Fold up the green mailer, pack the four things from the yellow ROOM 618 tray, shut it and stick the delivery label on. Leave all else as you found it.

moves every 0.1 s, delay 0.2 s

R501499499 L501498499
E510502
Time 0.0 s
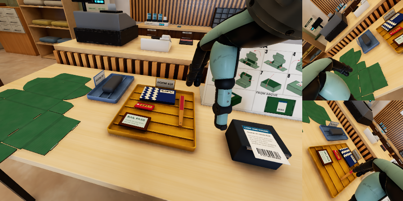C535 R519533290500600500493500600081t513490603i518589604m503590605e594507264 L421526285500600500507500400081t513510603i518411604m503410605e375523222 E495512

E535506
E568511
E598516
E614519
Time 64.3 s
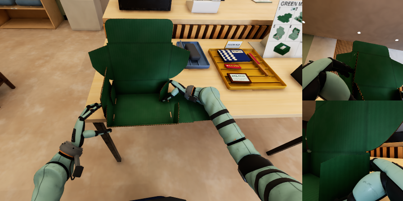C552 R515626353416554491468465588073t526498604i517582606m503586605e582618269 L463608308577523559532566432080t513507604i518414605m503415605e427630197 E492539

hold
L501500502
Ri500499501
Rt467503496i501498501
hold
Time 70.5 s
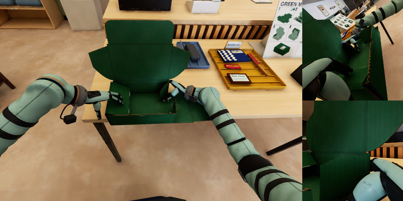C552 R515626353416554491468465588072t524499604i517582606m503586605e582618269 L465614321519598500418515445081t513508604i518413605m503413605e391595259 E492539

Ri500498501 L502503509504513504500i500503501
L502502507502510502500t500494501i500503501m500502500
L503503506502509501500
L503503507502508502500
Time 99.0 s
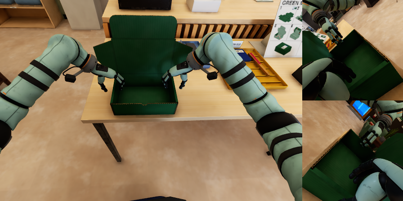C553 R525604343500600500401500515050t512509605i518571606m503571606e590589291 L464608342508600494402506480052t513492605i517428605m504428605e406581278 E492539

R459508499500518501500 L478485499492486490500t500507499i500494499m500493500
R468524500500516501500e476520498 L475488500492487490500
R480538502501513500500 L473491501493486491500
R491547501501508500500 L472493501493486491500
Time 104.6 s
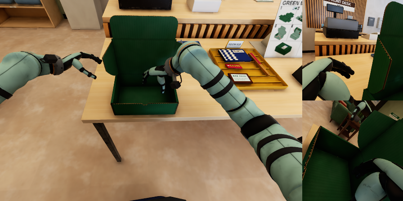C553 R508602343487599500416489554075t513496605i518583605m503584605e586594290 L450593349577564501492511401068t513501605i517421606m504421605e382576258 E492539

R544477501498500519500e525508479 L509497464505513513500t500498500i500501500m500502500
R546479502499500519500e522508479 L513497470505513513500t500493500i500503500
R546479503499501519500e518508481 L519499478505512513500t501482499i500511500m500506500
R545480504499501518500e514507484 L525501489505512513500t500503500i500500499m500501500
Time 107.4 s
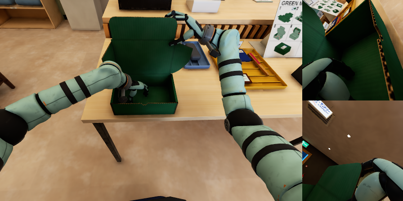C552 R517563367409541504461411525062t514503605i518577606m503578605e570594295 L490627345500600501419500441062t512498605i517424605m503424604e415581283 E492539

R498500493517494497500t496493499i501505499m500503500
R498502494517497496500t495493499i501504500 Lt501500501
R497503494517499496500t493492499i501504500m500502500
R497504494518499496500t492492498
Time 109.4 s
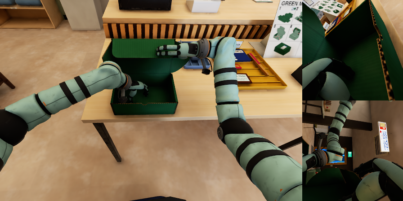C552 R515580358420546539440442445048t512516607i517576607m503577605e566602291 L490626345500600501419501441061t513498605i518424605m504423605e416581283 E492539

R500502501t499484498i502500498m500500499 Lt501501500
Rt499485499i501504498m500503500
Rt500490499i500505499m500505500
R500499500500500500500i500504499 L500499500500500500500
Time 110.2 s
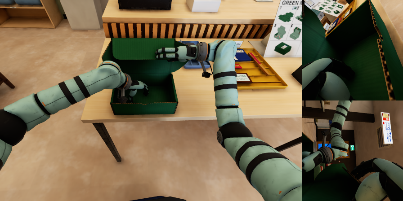C553 R515583358425551542434442452066t513501604i518579604m503580605e566604288 L490626344501600502419502442062t514498605i518424605m504424606e415581283 E492539

Ri500499501m501499500
Ri500498501m501498500 Lm500499499
L498503499499500500500
Ri500497500m500498500 L498507497498500501500m500499499
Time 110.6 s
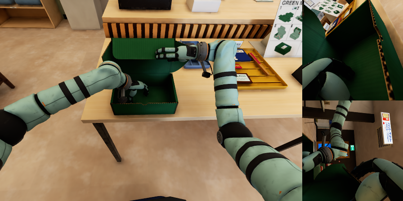C553 R515583358425551542434442452067t513501604i518580605m504580605e566604288 L490626344501600502419501442062t513498605i518424605m503424606e415581283 E492539

Ri500497500m500497500 L497509497
hold
hold
R502500500i500497501 Lt501501500
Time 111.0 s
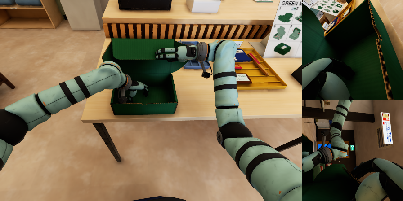C552 R515583358425551542434442452066t513501604i518579605m504579605e566604289 L489627344500600500419500442062t512497604i518423605m503422604e415581283 E492539

R515496497497502500500t500494500i500503501m500504501 L498508498499500500500i500500501m501502501
R528493495493503501500t500489499i500507500m500511500
R529494496488505503500i500507499m500513500 Lt501502500i499501501m501503502
R524495499485507504500i500506498m500508500
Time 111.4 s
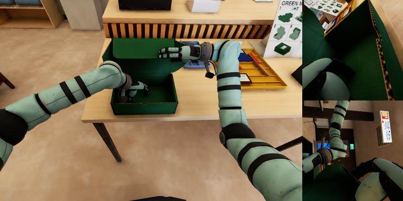C552 R519582357425552541433440456072t513497604i518583605m504581606e568604288 L490626344500600500419500442062t512497604i518423605m503421604e416581283 E492539

R521496501484507505500m500502500 Lm501504501
R520496502484507505500i500501499m500499500 Lt502502500
R520496501484508505500m500498500 Li499500499
R520496501484508505500i500496501 Lt502503500m502504501
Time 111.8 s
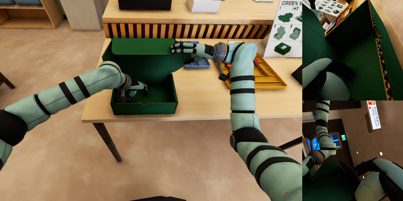C552 R531580357426556536435427480081t513490603i518593603m504591606e578605285 L490626344501600501419501442062t512497604i518424606m503422605e415581283 E492539

R520496501484507505500i500495502 L498509498m502505501
R520496501484507505500i500498502e510500495
R519497500484507505500i500500501 Li501500500
R519496501484508505500
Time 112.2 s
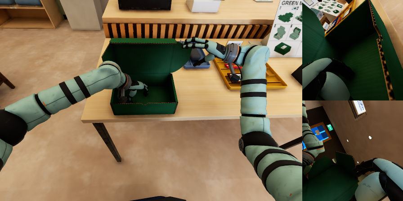C553 R539579357425559531439421503081t513490603i518588604m504590606e582606282 L489626344500600501419501442062t512498604i517424605m503423605e415581283 E492539

R518497502484508504500
R516499504484507504500 Lm501505502
R513501506484507505500
R511503509484508505500
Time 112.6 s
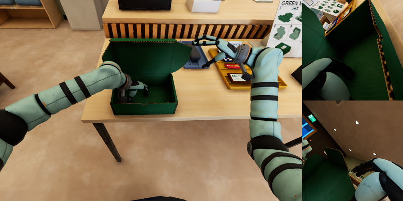C552 R548578357424560525447421530081t513489603i518589604m504590606e588606279 L489627345500600501419501441062t512498604i518424605m503423605e415581283 E492539

R509506511484508505500 Lt502501500
R507508513485507504500
R505509515485507504500
R504510516484508505500
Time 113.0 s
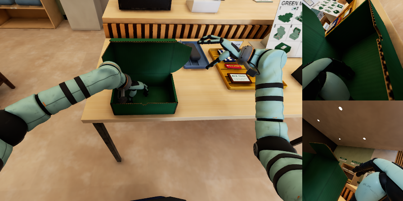C552 R553581362422559519458427555081t513489603i518589604m504590606e591605278 L490627345501600501419501442062t512498604i518424605m503423605e415581283 E492539

R504511516484508505500 Lt502501501
R504511516484508504500
R504510516484508504500
R503510517484508504500
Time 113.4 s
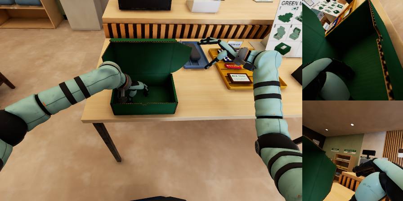C552 R555586369419557513470441575081t513489603i518589604m504590606e592603280 L490626345500600501419501442062t512498605i518424605m503423605e415581283 E492539

R500510516484508504500 Lt501497500i500503500m501503500
R498508515484508504500e495495508 Lt501489500i500509501m500505500
R495506514484508504500 Lt501479499i499514500m500508499
R491505514485508504500
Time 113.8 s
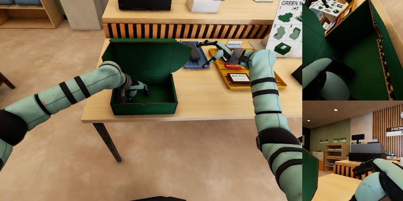C552 R556591376416554508484460590081t513489603i518589604m504590606e592600282 L489626345500600501419500442061t512498605i518426605m503423605e415581283 E492539

R488503513485508504500 Lt501484499i500509500m500505500
R485502512484508505500 Lt502490499i500504500m500499500
R484502513484508505500 Lt501495500i500501501m500497501
R482502511485507504500 Lt501499500i501500500m500496500
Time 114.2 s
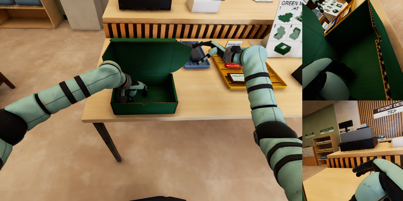C552 R551593383412548506498486599081t513489603i518589604m504590606e590596287 L489626344500600500419500442050t512492605i517429605m503430605e415581284 E492539

R472500505491504502500 Lt501500500i501498500
R466499498497502500500 Lt501502500m500497500
R479499489 Lt501502500i500497500
R495500480 Lt501503500i500496500
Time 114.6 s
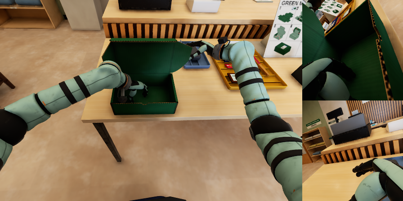C552 R542593385411545505505500600081t513489603i518589604m504590606e587594289 L489626344500600500419500442052t512492605i517429605m503426605e415581283 E492539

R500499476
R497499475 Lt501504500
R492500476500500501500
R487500478t501496499 Li500495500
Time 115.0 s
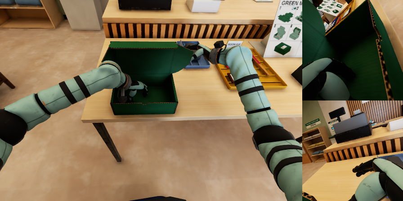C552 R539593377411546506506500600081t512492604i518589604m504590606e590599284 L489626344500600500419500442052t512493604i517429605m503426605e415581283 E492539

R481499482500500500500
R478499485t503494498e493509496 Lm500497500
R477499490500501500500 Lt501504500
R478499495500502500500t504495499
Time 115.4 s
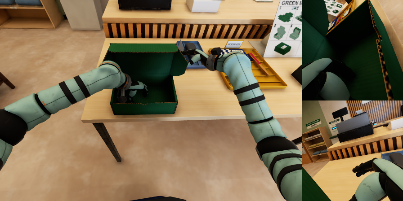C553 R531593367411545506507500600081t511491604i518589604m504590606e592605278 L489626344500600500419500442053t512493604i517429605m503426605e415581283 E492539

R479499499500503500500t503497499
R479499502499504500500 Lm500499501
R480499506499504500500
R482500508500503500500
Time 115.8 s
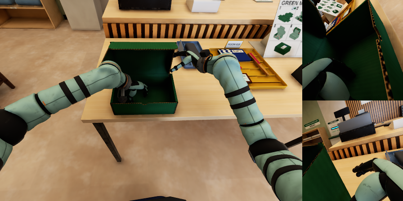C552 R523593366412545510511500599081t513487602i518589604m504590606e587607279 L489626344500600500419500442054t512493604i517429605m503424605e415581283 E492539

R490500506t502501501
R497499501
R507500496500499500500t501503501
R517500492500497500500t501504501
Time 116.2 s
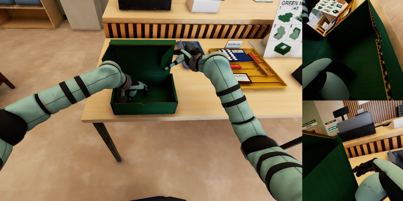C552 R518593368412545512513500599081t514486602i518589604m504590606e584607281 L490626344500600500419500442054t512493604i517429605m503424605e415581283 E492539

R528499491500496500500
R536499491500496500500t500504502
R534500491
R528499491t499501501
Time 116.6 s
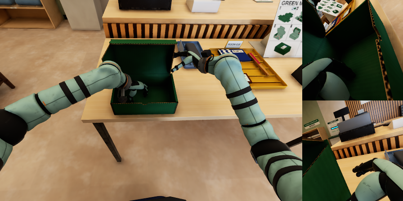C552 R528593365411545508509500600081t514488603i518589604m504590606e590606278 L490626344500600500419500442054t512493604i517429605m503424605e415581283 E492539

R525499490t499499500e513500487
R523500490
R513500494
Rt499500500
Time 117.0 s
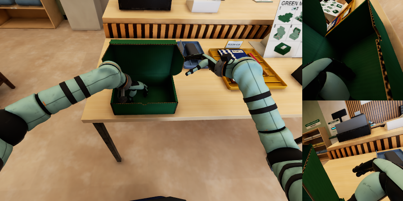C552 R540594360411545507508500600081t514490604i518589604m504590606e599606271 L489627344500600500419500442054t512493604i517429605m503424605e415581284 E492539

R499499501
hold
hold
hold
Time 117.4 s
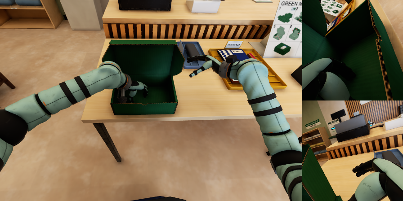C552 R543594360411545507508500600081t513490603i518589604m504590606e600606269 L489627345500600500419500442054t512493604i517429605m503424605e415581284 E492539

hold
R499500501
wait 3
R499496500e504494501 L498505499
R499488500e512478500 L498497499e504496495
R500478499501500500500e515463498 L498486499e507488492
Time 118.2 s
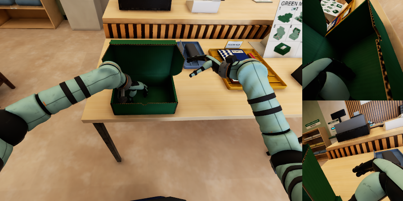C552 R543594360411545507508500600081t513490603i518589604m504590606e600606270 L489627345500600500419500442054t512493604i517429605m503424605e415581284 E492539

R500472497e513457498 L500475498501500500500t500502500e509479492
R500471496e510458499 L500471496i500499500e509478492
R500476497e505463500 L499475497e510480493
R500482500e502468500 L499482499e511482493
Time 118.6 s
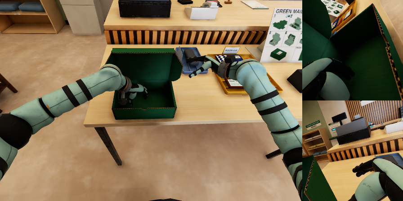C551 R542593363411545507508499600081t513490603i518589604m504590606e606599272 L489628348500600500419500442060t513497604i517425605m503423605e416583284 E492539

R499487501e500471500 L499486500499499500500e512485493
R499493501499500500500e499477499 L499492500e513490493
Re499488501 L499499499e509498495
R499500499 L499501498500500500500
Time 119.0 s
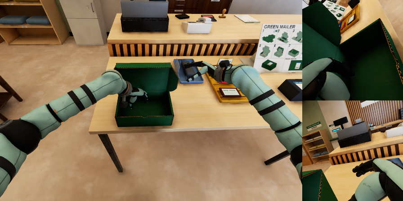C548 R541596370411545507507499600081t513490603i518589604m504590606e608595278 L488631354500600500419500441061t513497604i517424605m503423605e419586287 E492539

hold
hold
hold
R520499493498502492500 L489482485502499498500t500505500i500495500m500496500
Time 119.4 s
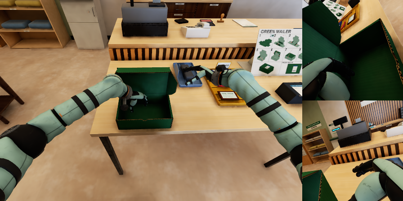C547 R541599371411545506507500600081t513490603i518589604m504590606e607595279 L487634356500600499419499441061t513497604i517424605m503423605e421588287 E492539

R540502488495504485500 L476468473504499495500t500510500i500490500m500490500
R545504484495504483500 L464469471505499494500t500512499i500488499m500488500
R543507482495504482500 L455475475504498494500
R543509482494505482500 L451479479503498495500
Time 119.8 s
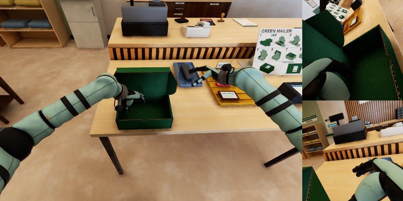C547 R550600369417555507511503599081t513490603i518589604m504590606e613590275 L482627350503600503420504440071t513503605i517418605m503419606e411588283 E492539

R543511482494505483500 L451481479503498495500
R543512482494504483500 L452481477503498495500
R543511481494504482500 L452481475504499495500
R543510480494505482500 L453483473504499494500
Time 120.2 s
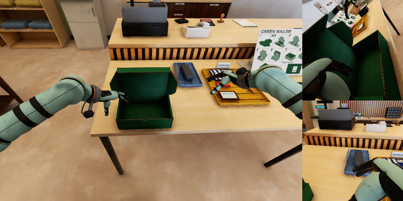C547 R570605362434575507519507598081t513490603i518589604m504590606e623579267 L463618341511599510423514438081t513510603i517411604m503411605e390586270 E492539

R542511480494505482500 L454484470503498494500
R542511481494504482500 L455485469503498495500
R543512482494504482500 L455486468504499495500e478486449
R543512482494505482500 L455486468504499495500e483486447
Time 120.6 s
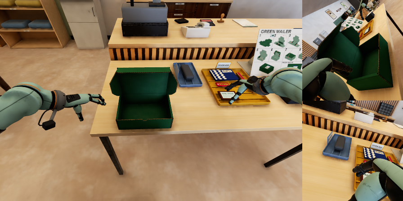C547 R592612353460591503529510595081t513490603i518589604m504590606e630565258 L440609328519597517426526437081t513510603i517411604m503411605e371579245 E492539

R543512481494505482500 L456486468504498495500
R543513481494504482500 L456486468504498495500
R540512482495504483500 L459488470503499495500
R525506489497503490500 L474492481502499497500
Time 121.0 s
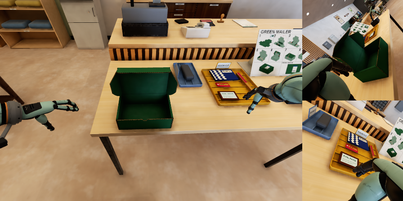C547 R610618346482598498537509592081t513490603i518589604m504590606e631559255 L423604317525594523430534438081t513510603i517411604m503411605e366574227 E492539

R508502496
hold
R500499500500500499500 L500499500
hold
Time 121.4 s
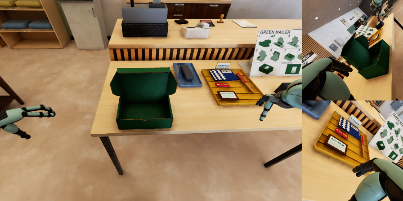C547 R621621341497600493542508590081t513490603i518589604m504590606e632556254 L412601310529592527432540438081t513510603i517411604m503411605e365573215 E492539

R500498498
hold
hold
R500499498
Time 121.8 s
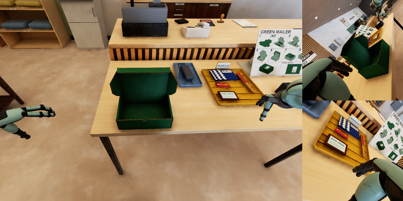C547 R621621341497600493542507590081t513490603i518589604m504590606e632556253 L412601309529592527432540438081t513510603i517411604m503411605e365572214 E492539

hold
R501498498
hold
hold
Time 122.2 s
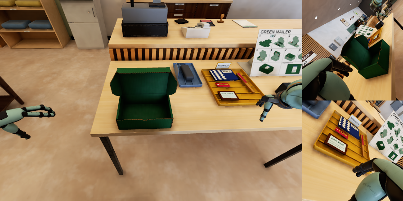C547 R621621341497600493542507590081t513490603i518589604m504590606e632555253 L412601309529592527432540438081t513510603i517411604m503411605e365572214 E492539

hold
B500498502
B500491507
B501481514
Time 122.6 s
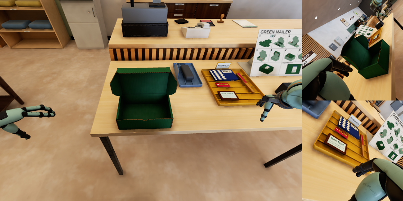C547 R621621341498600493542507590081t513490603i518589604m504590606e632555253 L412601309529592527432540438081t513510603i517411604m503411605e366572214 E492539

B501471522
R505502500 B502462530
B502454536
B503447540
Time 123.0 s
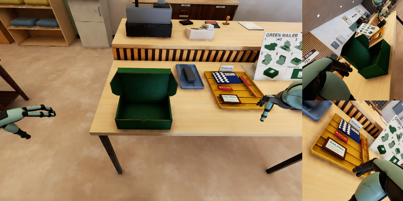C547 R622621341498600493542507590081t513490603i518589604m504590606e633555254 L413601310529592527432540438081t513510603i517411604m503411605e366572215 E492539

B504441545
B504437549
B504434551
B504433551
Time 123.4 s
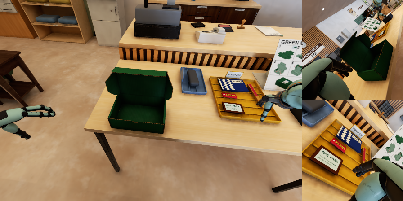C547 R621621341498600493542507590081t513490603i518589604m504590606e629555251 L412601310529592527432540438081t513510603i517411604m503411605e362572217 E492539

B504434551
B504436549
B504439546
B504444543
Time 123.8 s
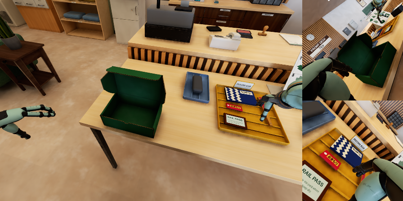C547 R621621341497600493542507590081t513490603i518589604m504590606e628555251 L412601310529592527432540438081t513510603i517411604m503411605e361572217 E492539

B503451538
B502459532
B501467525
B501476518
